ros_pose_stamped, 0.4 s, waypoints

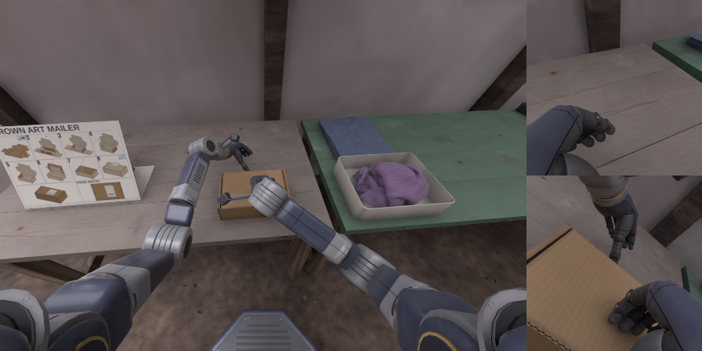R 483 19 89, 10 1 -100, 99 11 10, 52, tips 15 14 125, 21 80 125, 4 80 125, -12 84 122, -27 86 109. L 699 63 60, -2 -58 -82, -100 3 0, 96, tips 15 9 124, 21 -102 125, 4 -102 125, -12 -103 122, -28 -101 104. Base. Head 0 48. Camera 113 0 624, 67 0 -75, 0 -100 0
right_pose: {position: {x: 0.4832, y: 0.0190, z: 0.0895}, orientation: {x: 0.665, y: 0.745, z: 0.035, w: 0.033}}
right_gripper: {position: 0.0516}
right_thumb: {thumb_x: 0.0145, thumb_y: 0.0135, thumb_z: 0.1246}
right_index: {index_x: 0.0210, index_y: 0.0805, index_z: 0.1253}
right_middle: {middle_x: 0.0043, middle_y: 0.0798, middle_z: 0.1249}
right_ring: {ring_x: -0.0124, ring_y: 0.0841, ring_z: 0.1219}
right_little: {little_x: -0.0274, little_y: 0.0857, little_z: 0.1089}
left_pose: {position: {x: 0.6992, y: 0.0634, z: 0.0601}, orientation: {x: 0.666, y: -0.682, z: 0.211, w: 0.217}}
left_gripper: {position: 0.0957}
left_thumb: {thumb_x: 0.0150, thumb_y: 0.0086, thumb_z: 0.1239}
left_index: {index_x: 0.0212, index_y: -0.1021, index_z: 0.1251}
left_middle: {middle_x: 0.0044, middle_y: -0.1020, middle_z: 0.1250}
left_ring: {ring_x: -0.0123, ring_y: -0.1028, ring_z: 0.1217}
left_little: {little_x: -0.0280, little_y: -0.1008, little_z: 0.1042}
base: {forward: 0.0000, left: 0.0000, turn_left: 0.000}
head: {pan: 0.000, tilt: 0.839}

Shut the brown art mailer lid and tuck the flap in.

right_pose: {position: {x: 0.4819, y: 0.0193, z: 0.0865}, orientation: {x: 0.666, y: 0.745, z: 0.032, w: 0.030}}
right_gripper: {position: 0.0564}
right_thumb: {thumb_x: 0.0147, thumb_y: 0.0101, thumb_z: 0.1245}
right_index: {index_x: 0.0210, index_y: 0.0814, index_z: 0.1263}
right_middle: {middle_x: 0.0036, middle_y: 0.0821, middle_z: 0.1258}
right_ring: {ring_x: -0.0124, ring_y: 0.0839, ring_z: 0.1219}
right_little: {little_x: -0.0275, little_y: 0.0858, little_z: 0.1089}
left_pose: {position: {x: 0.7033, y: 0.0634, z: 0.0601}, orientation: {x: 0.666, y: -0.682, z: 0.211, w: 0.217}}
left_gripper: {position: 0.0953}
left_thumb: {thumb_x: 0.0156, thumb_y: 0.0077, thumb_z: 0.1236}
left_index: {index_x: 0.0211, index_y: -0.1021, index_z: 0.1251}
left_middle: {middle_x: 0.0045, middle_y: -0.1021, middle_z: 0.1250}
left_ring: {ring_x: -0.0121, ring_y: -0.1024, ring_z: 0.1215}
left_little: {little_x: -0.0281, little_y: -0.1020, little_z: 0.1036}
base: {forward: 0.0001, left: 0.0002, turn_left: 0.000}
head: {pan: -0.002, tilt: 0.838}
